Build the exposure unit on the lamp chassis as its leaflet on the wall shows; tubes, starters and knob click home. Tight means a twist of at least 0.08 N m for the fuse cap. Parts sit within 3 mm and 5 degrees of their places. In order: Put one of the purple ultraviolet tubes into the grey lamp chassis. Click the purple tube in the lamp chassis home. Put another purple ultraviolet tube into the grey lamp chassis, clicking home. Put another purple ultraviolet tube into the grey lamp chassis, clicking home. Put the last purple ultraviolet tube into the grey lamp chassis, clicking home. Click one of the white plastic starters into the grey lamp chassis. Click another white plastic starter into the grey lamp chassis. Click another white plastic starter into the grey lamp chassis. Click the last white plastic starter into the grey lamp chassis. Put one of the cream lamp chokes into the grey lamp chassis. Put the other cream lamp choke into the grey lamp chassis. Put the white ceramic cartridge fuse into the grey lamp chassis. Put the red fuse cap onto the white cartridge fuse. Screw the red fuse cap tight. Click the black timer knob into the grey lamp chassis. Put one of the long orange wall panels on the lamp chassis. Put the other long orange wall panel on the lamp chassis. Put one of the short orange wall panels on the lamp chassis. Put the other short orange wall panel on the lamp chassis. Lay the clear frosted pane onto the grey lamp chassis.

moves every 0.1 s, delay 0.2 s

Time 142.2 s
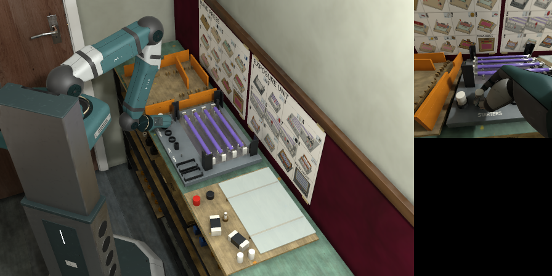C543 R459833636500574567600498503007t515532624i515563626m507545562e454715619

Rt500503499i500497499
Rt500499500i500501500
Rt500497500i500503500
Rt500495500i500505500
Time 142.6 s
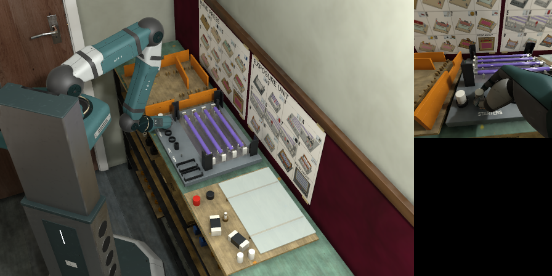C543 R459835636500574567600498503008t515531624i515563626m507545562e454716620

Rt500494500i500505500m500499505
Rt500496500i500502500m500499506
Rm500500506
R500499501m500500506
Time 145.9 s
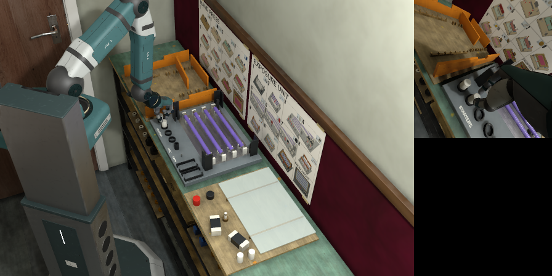C543 R459828637499600500570501572004t515532625i516559626m507543574e444687616

Rt499505500i500495499
Rt500505500
Rt500505500i500499500
R500503500t501503499i501495499
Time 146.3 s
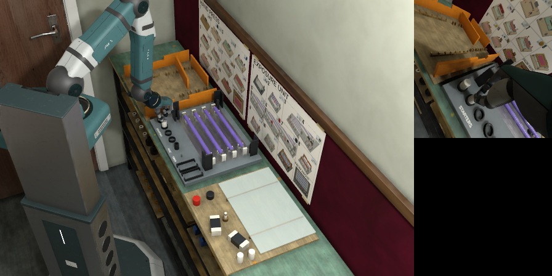C543 R459828637499600500570501572000t515538625i517552626m507543574e444687616

R500505500t500504498i501494498m500500498
R500508500t500506497i501491497m500500497
R499511499t501508497i502491497m500500497
R499513499m500500497
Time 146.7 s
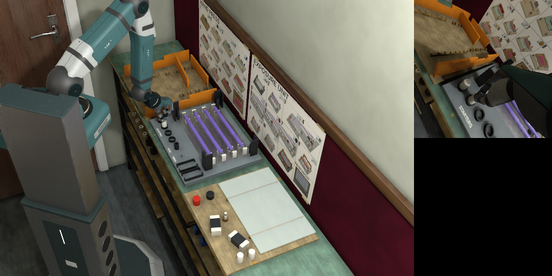C543 R459828637499600500570500572000t515539625i517552626m507544573e444688616

R499515499m500500497
Ri501491497
hold
hold
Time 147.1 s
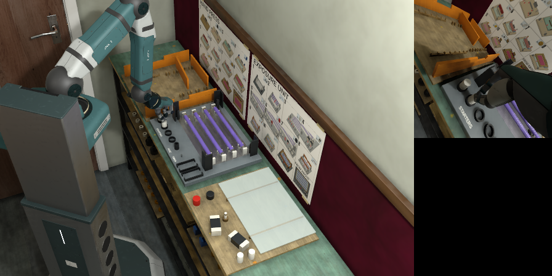C543 R459829637500600501570499571000t516539624i517552626m507544569e444688617

R499511499499499500500
R499507499
R499503499
R499500499t501508498m500500499
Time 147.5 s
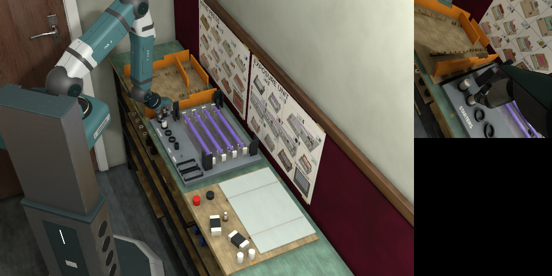C543 R459829637500600500570500572000t515539624i517552626m507544568e444688616

Rt500503499i500497499m500500501
Rt500493500i499510501m500500504
R500500500t500487500i498520501m499500506
Rt500488500i498520500
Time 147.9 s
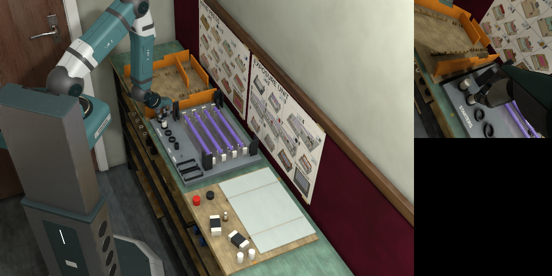C543 R459829637500600500569500572000t515539624i517550625m507544568e444688616

Ri498518498m500500503
Ri499505499
hold
R500501500i500498500
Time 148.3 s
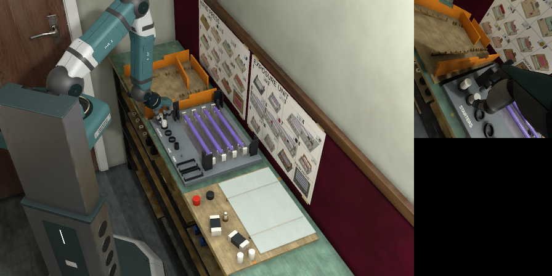C543 R459829637500600500569500572014t515527624i515569625m506543574e444688616

R500505500
R500510500
R500511500
R500510500
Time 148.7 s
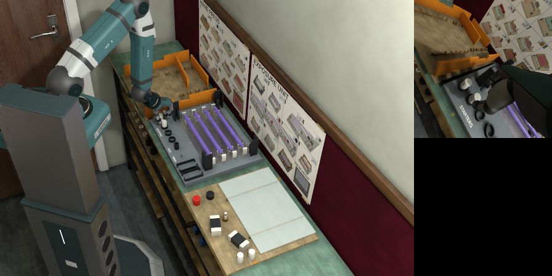C543 R459830637500600500569500572016t515526624i515569625m506543574e444689617

R500506500
hold
hold
Rt500505500i500496500
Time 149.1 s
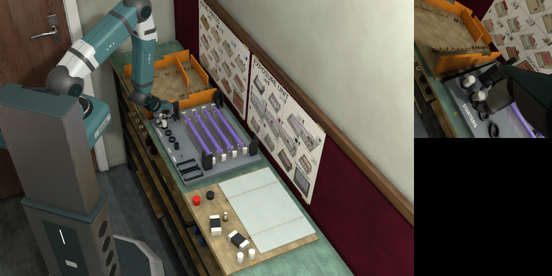C543 R459833637500600500569500572016t515525624i515569625m506543574e446693618

hold
Rt500505500i500496500
Rt500504500i500496500
Rt500499500i500496500
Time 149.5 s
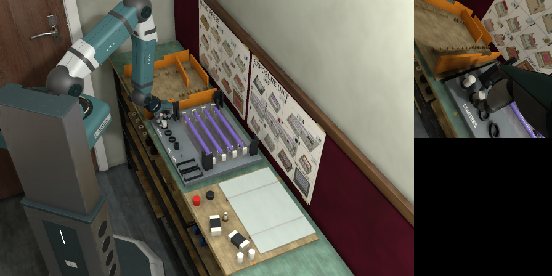C543 R459833637500600500569500572010t515529624i515566625m506543574e446693618

Ri500496500
Rt501504499i501498499m500500499
Rt501509498i501494498m500500497
Rt501512497i501491497
R500499500m500500497
R500497500m500500497
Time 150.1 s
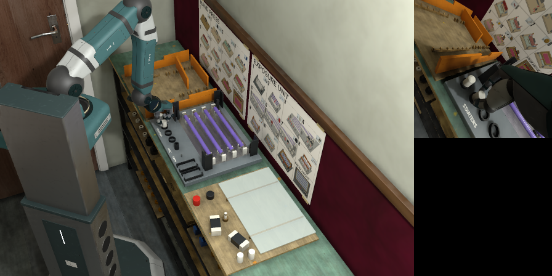C543 R459833637500600500569500572007t515531624i516563625m507543573e446693618

Rm500500497
Rm500500497
Ri502491497m500500497
hold
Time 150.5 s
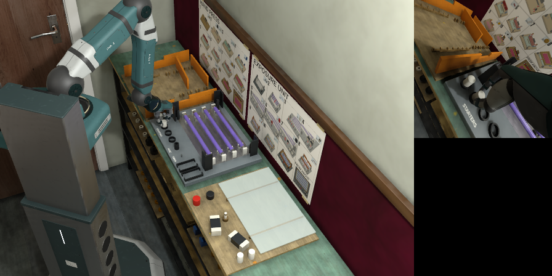C543 R459833637500600500569500572007t515531624i515563625m507544569e446692618

Rt500508498i501493498m500500498
Rt500503499i500498499m500500501
Rt500499500i499501500
Rt500497500i500503500
Rt500496500i500505500
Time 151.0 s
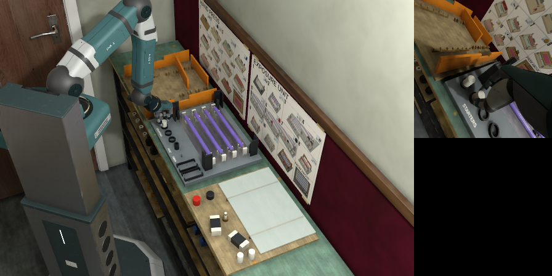C543 R459833637500600500569500572008t515531624i516563625m507544567e446692618

Ri500504500
Rt500497500i500502500m500500502
Rt500498500
R500499500m500500502
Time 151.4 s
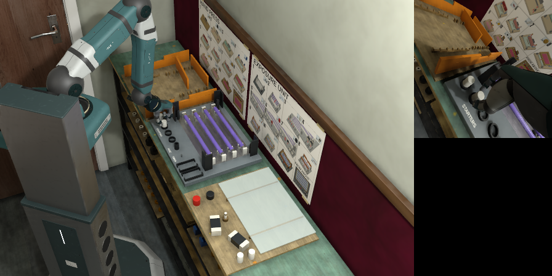C543 R459833637500600500569500572014t515526624i515568625m507544568e446692618

R500494499m500500502
R501487497500501500500i499501500m499500502
R505481490500503500500m499500502
R509479480500505500500m500500502
R515484467499509499500m500500502
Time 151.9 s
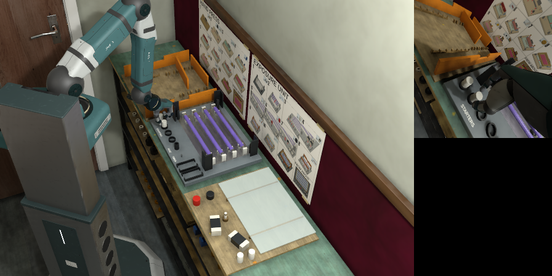C543 R459830637500600500570500572016t515525624i515568625m507543571e445689617

R520492457499512499500m500500502
R522497451499513499500
R523499449498514499500
R524500447498515499500
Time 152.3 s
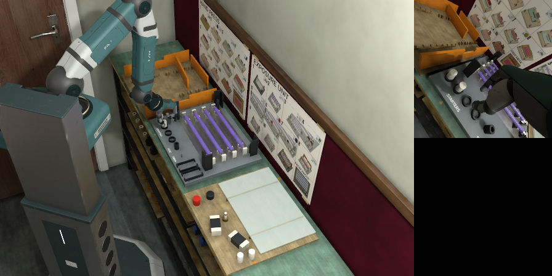C543 R464824624501600499578500563016t515525624i515569625m506543573e449683607

R524499447498515499500t500499500
R524500447498515499500
R524500446498515499500
R524500446498515499500
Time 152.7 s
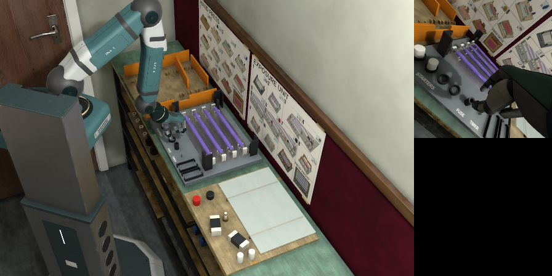C543 R474823603501600497589500545016t515525624i515569625m506543574e457682592

R524499446498515499500
R524499446498514499500
R524499446498513500500
R524500446498513500500
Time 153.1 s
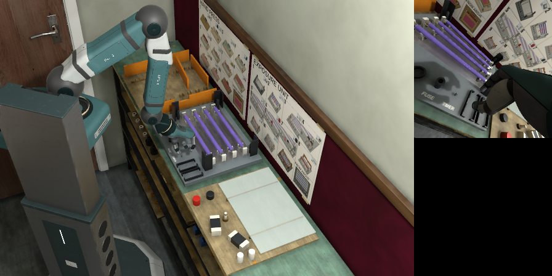C543 R484823582501600495597500524017t515525624i515569625m506543574e463682575

R524500445498512499500
R524499445497511499500
R523499446498511500500
R523499446498510500500
